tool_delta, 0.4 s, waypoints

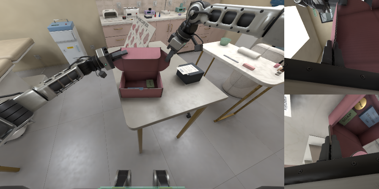R 134 263 478, -29 93 21, -60 -1 -80, 2. L -84 230 475, 92 -16 35, -1 90 44, 2. Base. Head 0 49. Camera 435, 0 75 66, 100 0 0

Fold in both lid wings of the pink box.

R499489500490501476498 L497485502479500448498 B500500500
